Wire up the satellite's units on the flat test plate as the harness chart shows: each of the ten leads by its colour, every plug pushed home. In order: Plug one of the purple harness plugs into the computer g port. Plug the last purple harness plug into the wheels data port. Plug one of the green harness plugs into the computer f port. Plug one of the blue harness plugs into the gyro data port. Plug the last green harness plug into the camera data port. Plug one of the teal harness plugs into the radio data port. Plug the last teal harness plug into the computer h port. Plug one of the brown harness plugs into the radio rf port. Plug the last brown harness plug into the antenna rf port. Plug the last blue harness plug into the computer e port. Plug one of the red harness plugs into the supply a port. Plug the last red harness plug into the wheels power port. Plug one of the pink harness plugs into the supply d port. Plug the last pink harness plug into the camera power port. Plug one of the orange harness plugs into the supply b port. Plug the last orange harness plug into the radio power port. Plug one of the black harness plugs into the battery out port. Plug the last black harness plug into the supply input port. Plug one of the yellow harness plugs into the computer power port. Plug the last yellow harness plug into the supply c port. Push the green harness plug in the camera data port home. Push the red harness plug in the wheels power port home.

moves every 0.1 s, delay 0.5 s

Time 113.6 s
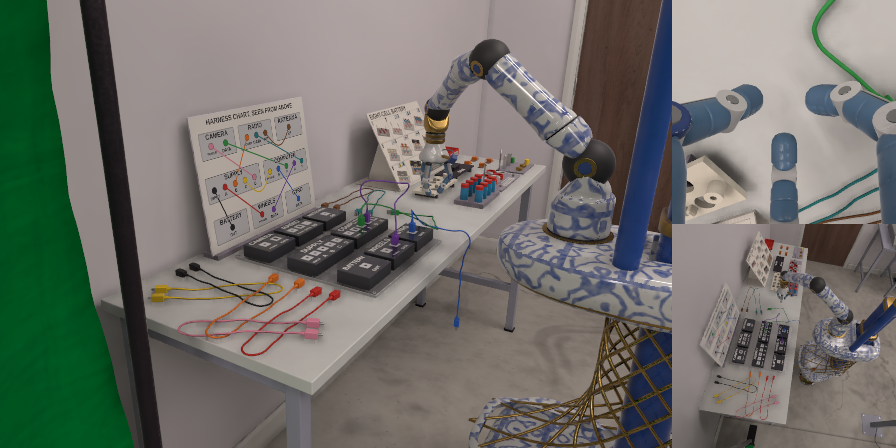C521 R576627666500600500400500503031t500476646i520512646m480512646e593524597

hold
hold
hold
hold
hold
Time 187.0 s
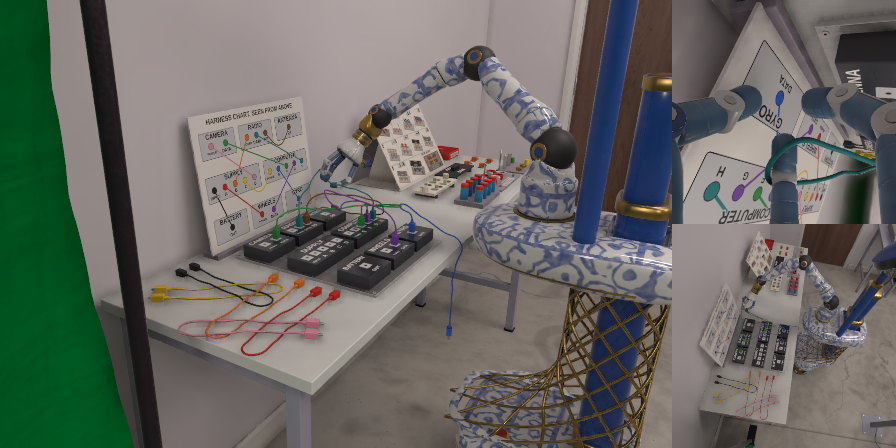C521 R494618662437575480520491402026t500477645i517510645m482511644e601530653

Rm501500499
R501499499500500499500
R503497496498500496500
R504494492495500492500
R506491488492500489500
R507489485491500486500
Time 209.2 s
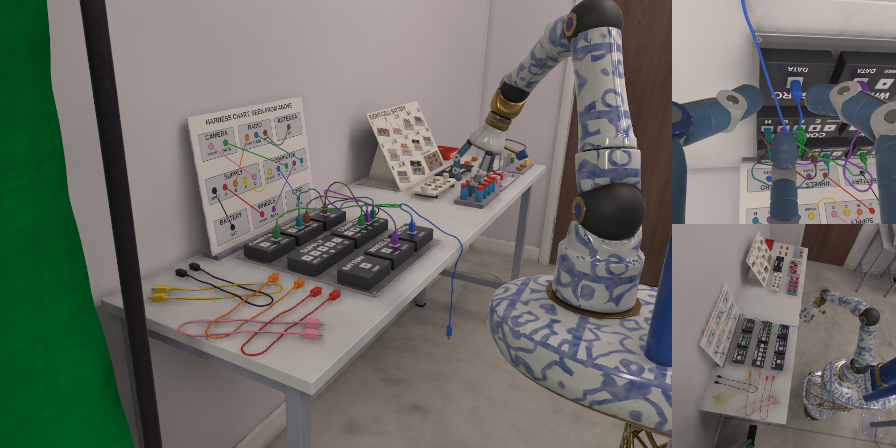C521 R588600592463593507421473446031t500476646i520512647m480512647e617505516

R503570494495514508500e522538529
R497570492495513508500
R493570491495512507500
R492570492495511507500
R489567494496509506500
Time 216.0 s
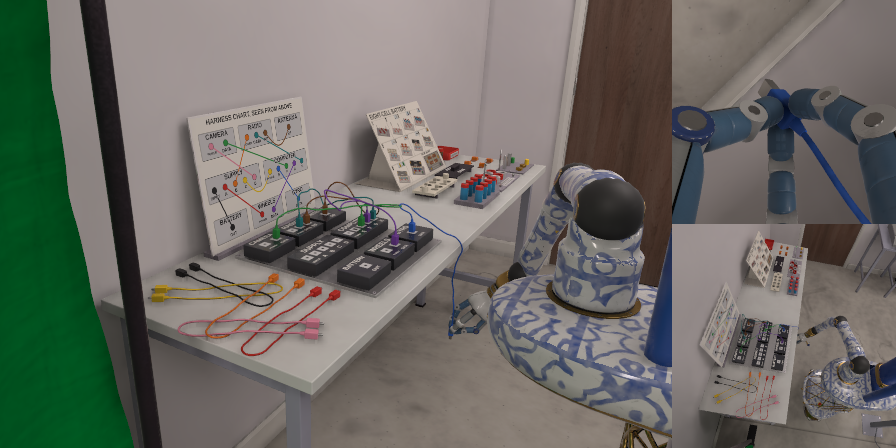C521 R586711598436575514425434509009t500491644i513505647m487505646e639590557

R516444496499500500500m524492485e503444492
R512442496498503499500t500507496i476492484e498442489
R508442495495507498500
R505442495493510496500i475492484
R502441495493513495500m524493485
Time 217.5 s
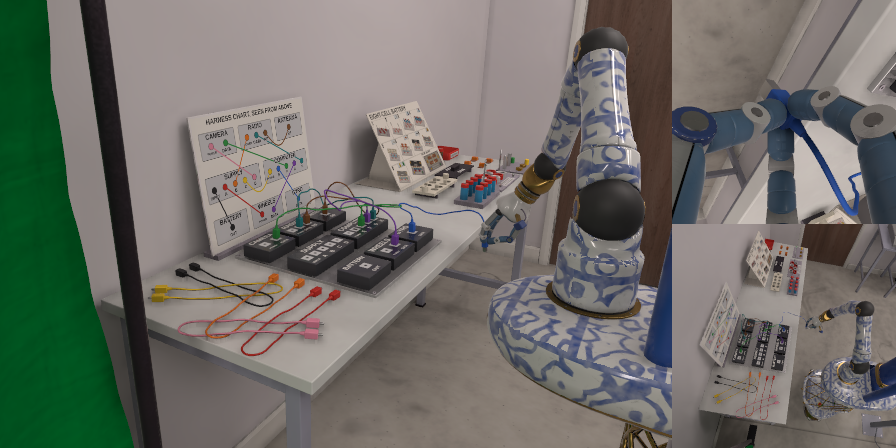C521 R601636591457587525431451553006t500493643i512505646m487505646e627514529

R450468498500528496500t500505497
R444477499502528496500
R440485501504526497500
R438491503505525498500
R439495505506525499500t500505498
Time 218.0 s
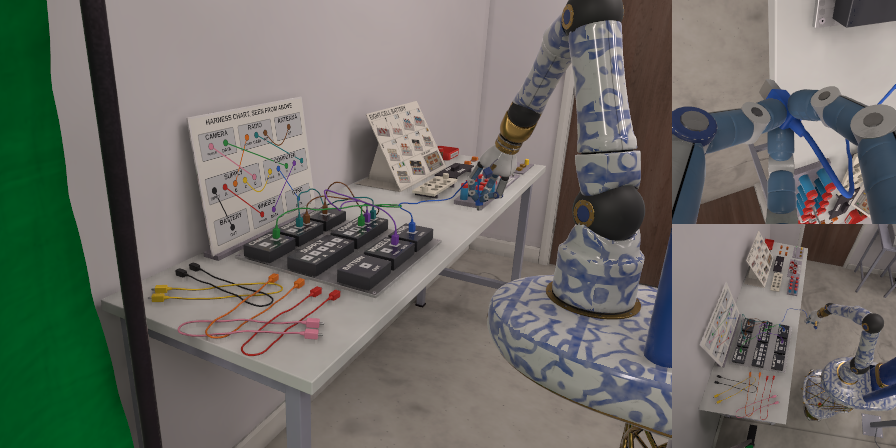C521 R591606587479592534460461583007t500493643i512505646m487505646e610499502

R439497507507524499500i474493484e441526500
R440499510508521500500
R441502514508519500500
R444505518508517500500
R445511520507515500500t500504498
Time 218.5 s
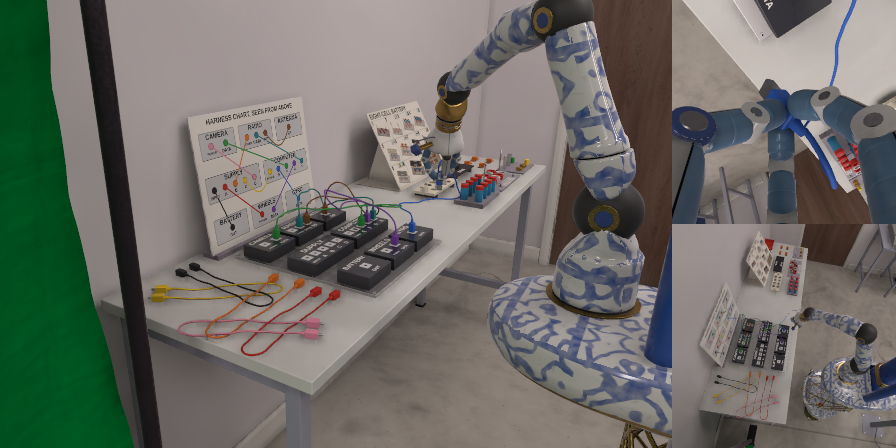C521 R566595587501591541498459591007t500493643i512505646m487505646e592501496

R451521519506511501500
R460532516505507501500
R475541510503504501500
R489546505
R498542503
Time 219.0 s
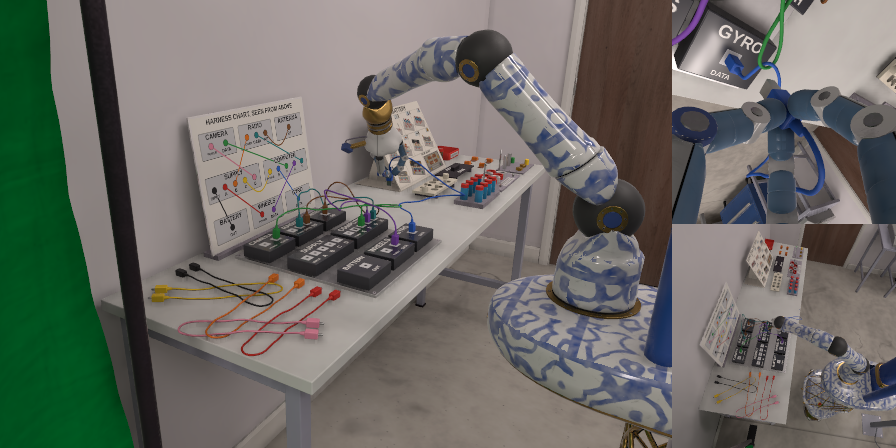C521 R531594594522585548535447577007t500493644i512505646m487505646e562521499

R501535502t500510494i478489486m522490486
R501527501
R500520500
R500511500
hold
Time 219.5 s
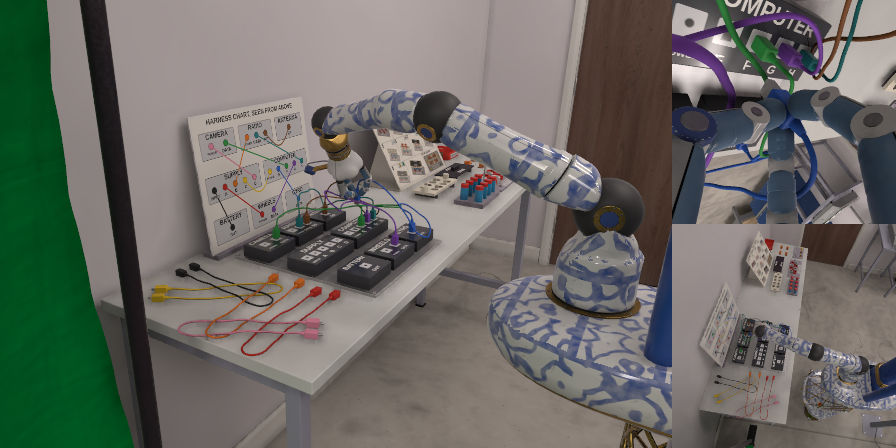C521 R513612600529582550545442568007t500493644i512505646m487505646e548546509

hold
hold
R498502498500499499500
R496503497500498497500
R497503498
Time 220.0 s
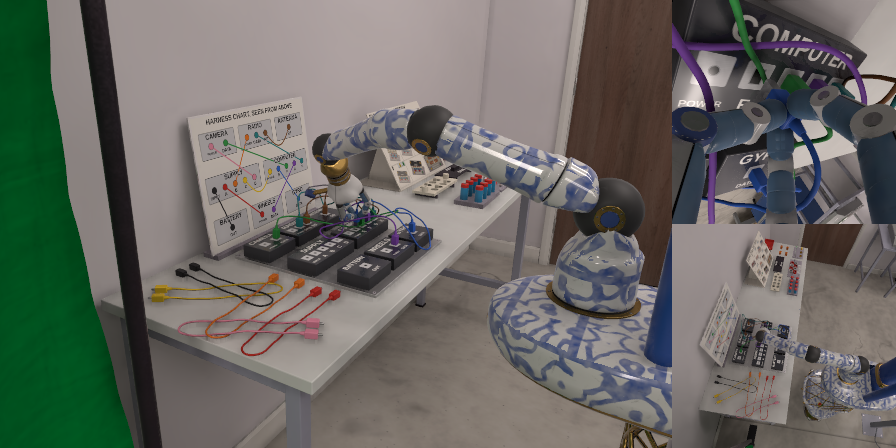C521 R513625601528582550545443568006t500493643i512504646m487504646e546552510

R499503499
R500503500
R500504500
R500505500
R500506501
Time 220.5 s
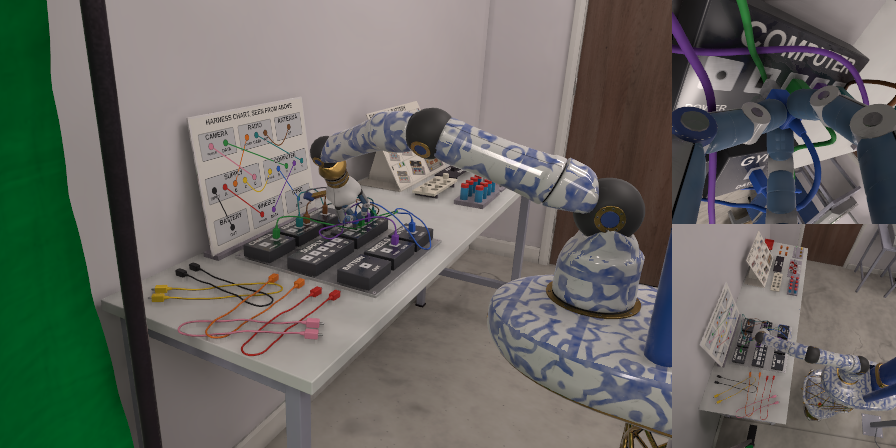C521 R512627600529581551542441569006t500493643i512504646m487504646e545553510

R500506501
hold
hold
R500502500
R500499500
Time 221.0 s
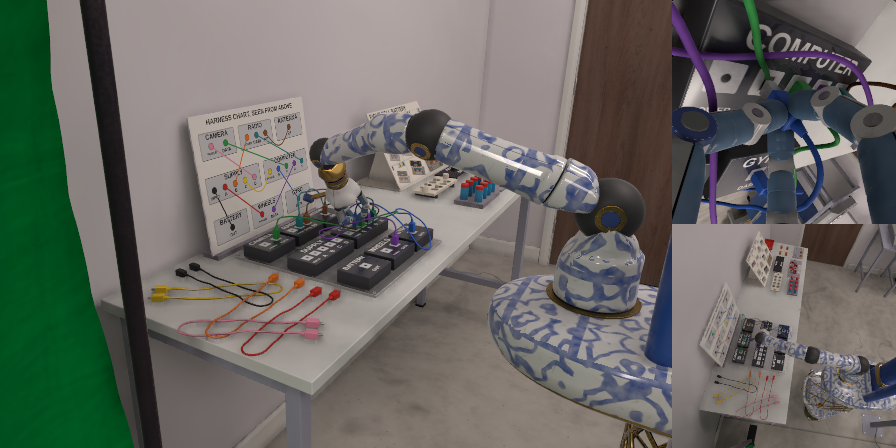C521 R512627600529581551542441569006t500494643i512505646m487505646e545553509

R499498500
R500496500
hold
hold
hold
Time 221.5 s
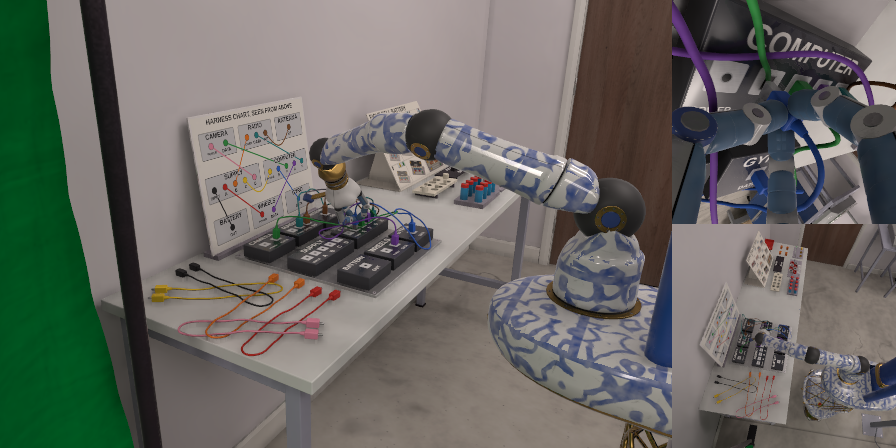C521 R512627599529581551542441569006t500494643i512504646m487505646e545553509

R500501501
R500502502501501500500
R500503501
hold
R500503500
R500504501
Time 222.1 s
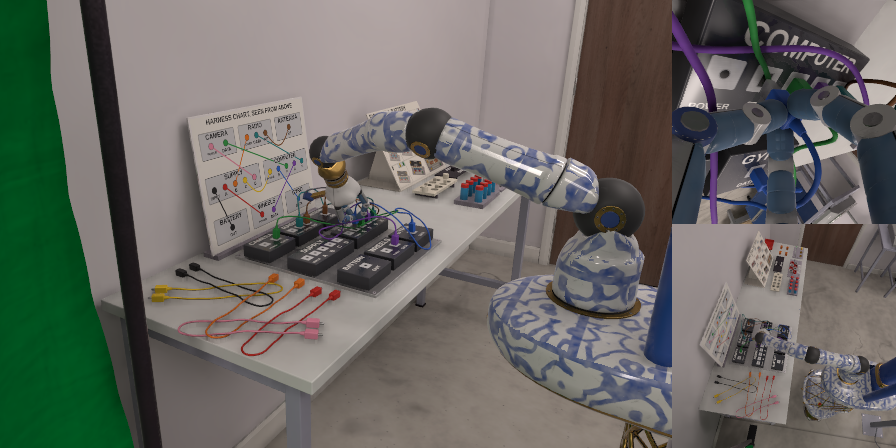C521 R512626600529581551542441569006t500493643i512504646m487504646e545553509

R500505501
R500506501
R500506501
hold
hold
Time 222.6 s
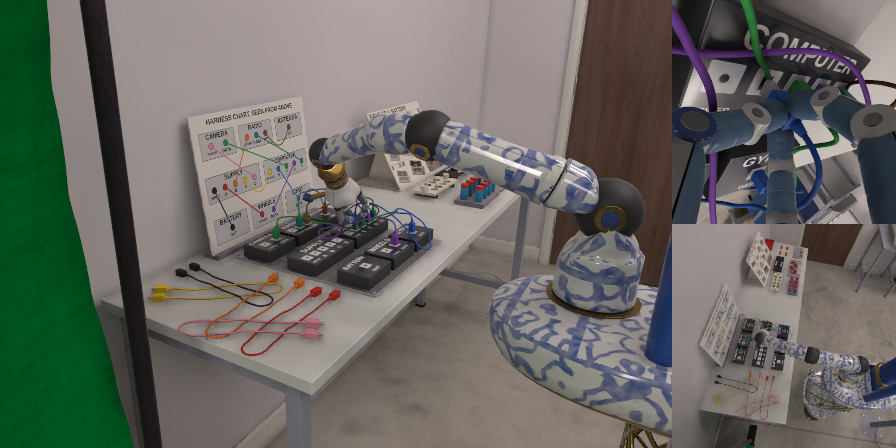C521 R512627600530581551543441568006t500494643i512504646m487505646e545554509

hold
hold
R500503500t500514491i471487479m528486480
R500506500t500515491i470486478m530486479
R500507500t500515491m530486478
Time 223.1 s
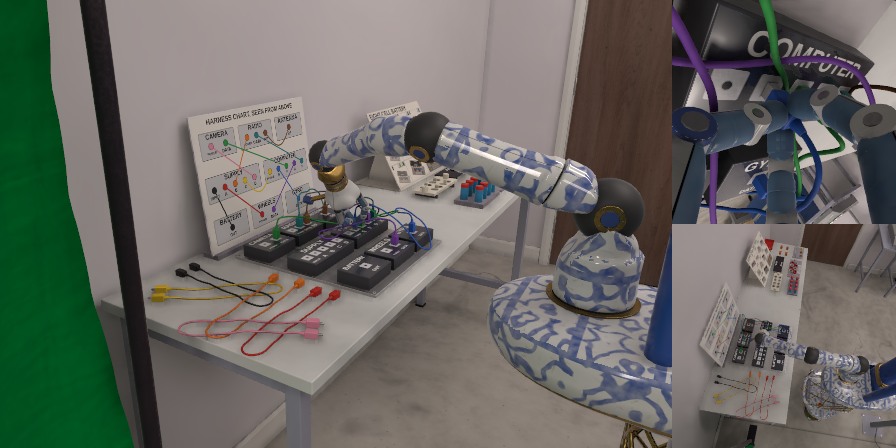C521 R512629600530581551543441568006t500494643i512504646m487505646e545555510

R500507500i470486477
R500509500i470485477m530485478
R500510501
R501509501
hold
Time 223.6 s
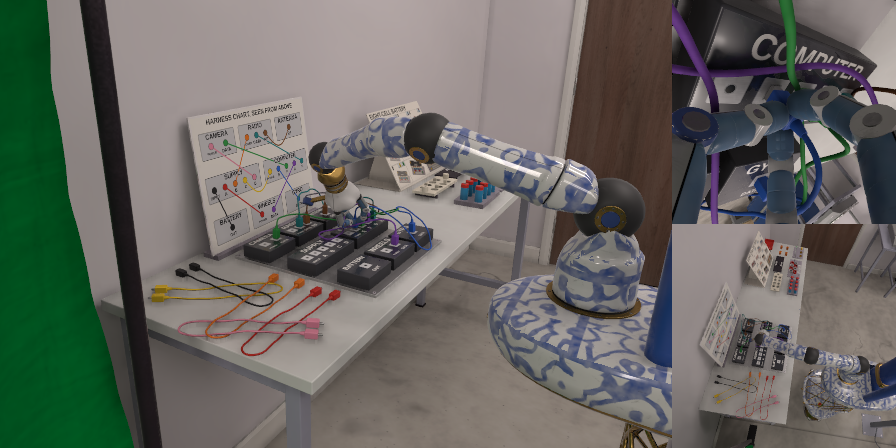C521 R512630600530581551543441568005t500495642i512504646m487505646e544555509

hold
R500503500t500510493i473486480m527486481
R499501500t500499499i486494491m514494491
R499501500t500486504i502503499m498503499
R499501500t500482505i508507501m493507501
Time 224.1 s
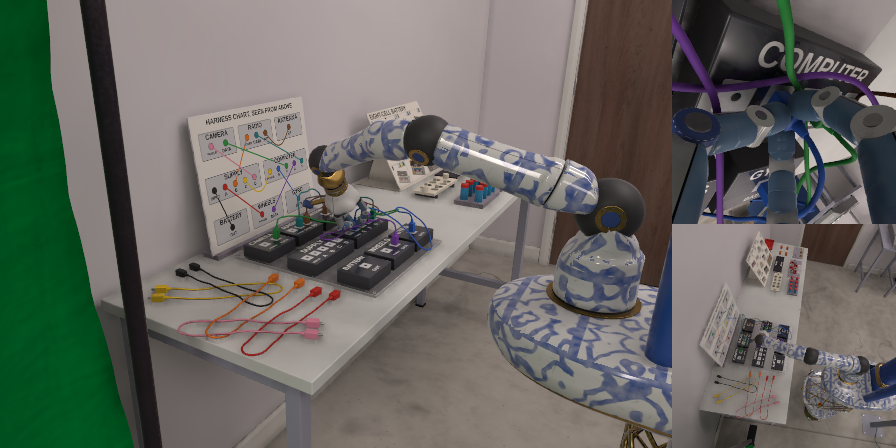C521 R512631600530580552543440568004t500496642i512505646m488505646e544556509

R499500499t500481505i509508501m492508501
R500499500t500491502i509507501m493507501
R501498500i507505500m497502500
R500498500t500496501
R500495500t500496501m501499500
R500492500t500496501i502500501m501499500
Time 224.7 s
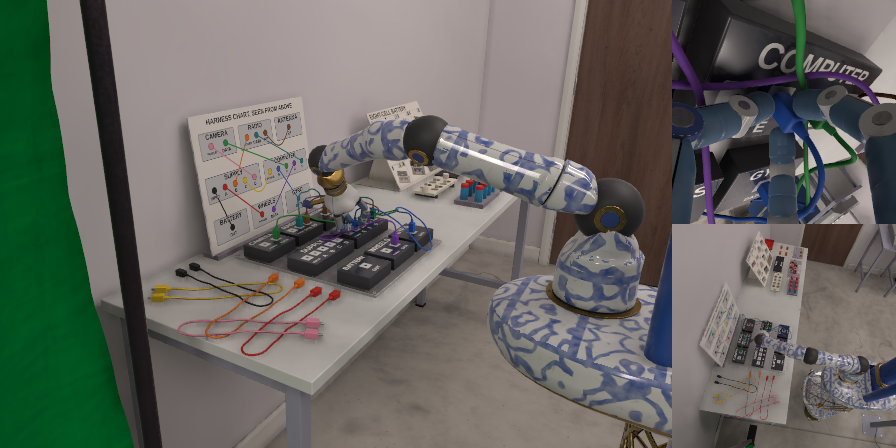C521 R512631600530581551543441568016t500484645i514507646m484508646e544556510

R500487500t500499500i501499501
R500483500499500501500t500501500i500498501
R503480499494500504500i499498500
R506477499489500506500i499498500
R508471498485500509500i499499500
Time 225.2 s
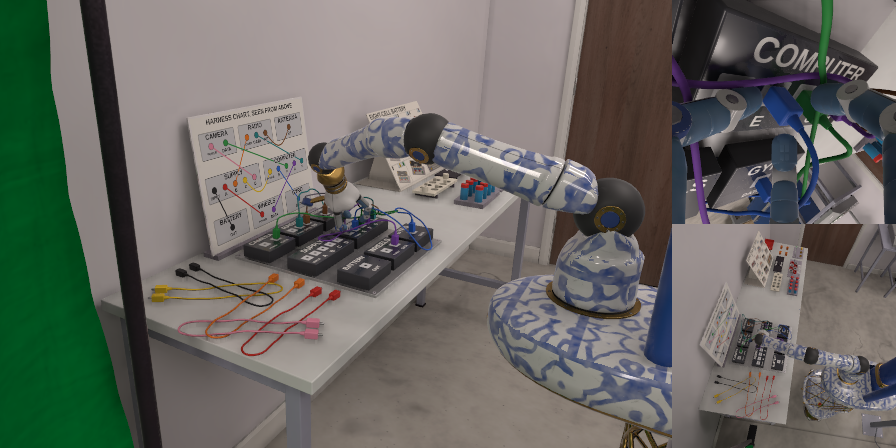C521 R512629600530581551543441568035t500475647i523515646m479513646e544555509

R508467498482500511500t500501500i498499500
R509464498480500511500
R509465498480500511500
R508470498482500510500
R507476498485500508500
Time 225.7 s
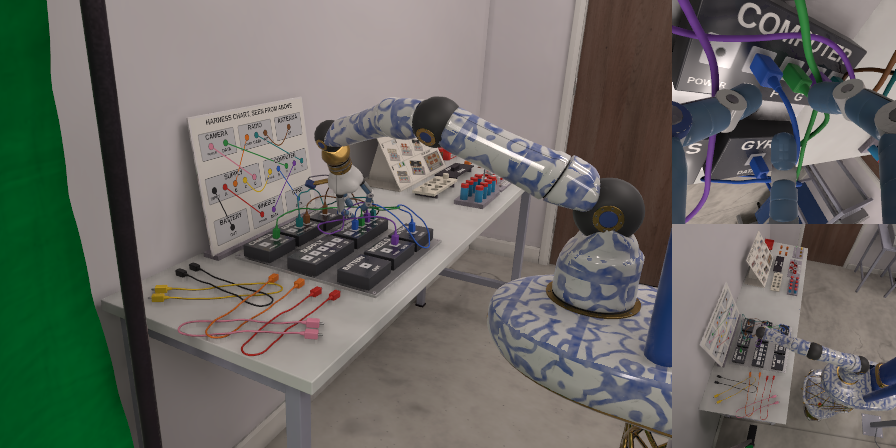C521 R513621599526586544546449573033t500476647i523513647m480512646e548548512

R504487499491500505500
R502496500
hold
hold
hold
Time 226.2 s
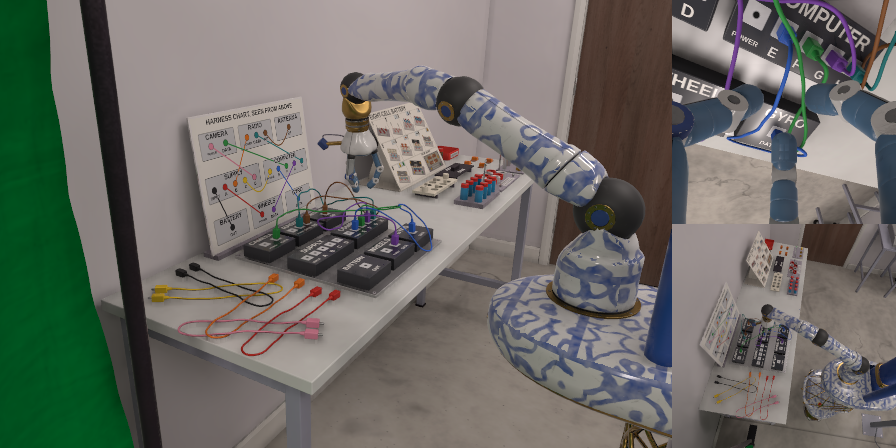C521 R516602597506599511552488584031t500477647i521512647m480512646e561540524

hold
hold
hold
hold
hold
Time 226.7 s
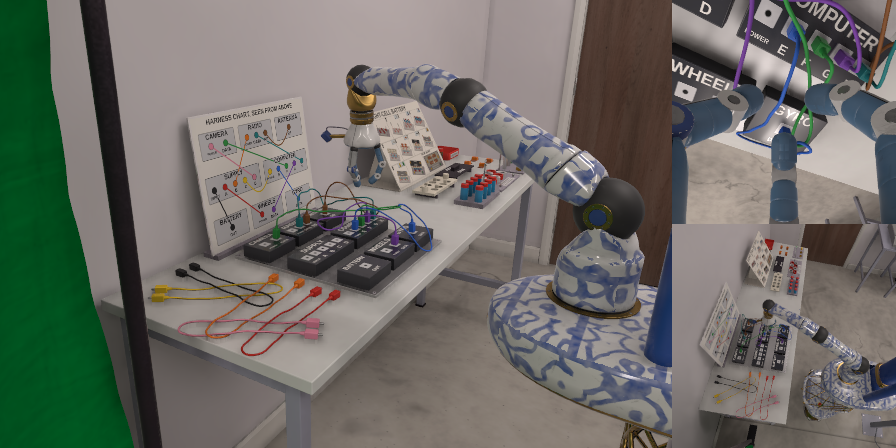C521 R517600596503600506553494585031t500477647i521512647m480512646e564541528

hold
hold
B503500500
B511501500
B520501499
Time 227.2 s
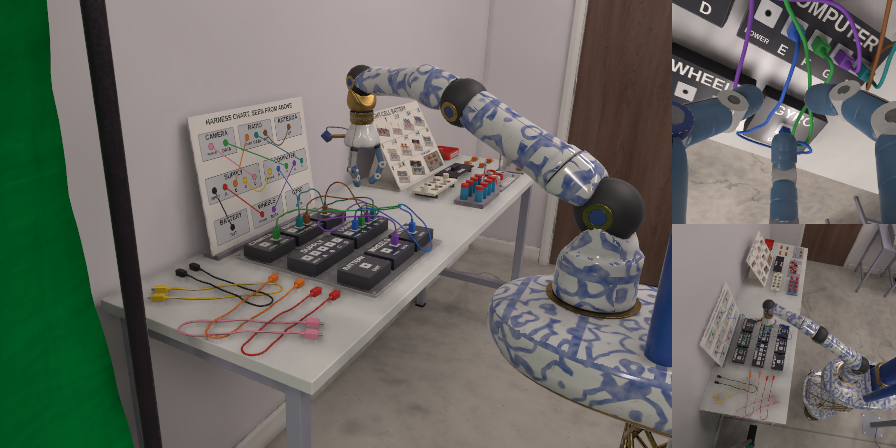C521 R517600596503600506553494585031t500477647i521512647m480512646e564541528

B528501499
R500500500 B531501499
B531501499
B527501499
B519501500
B509501500
hold
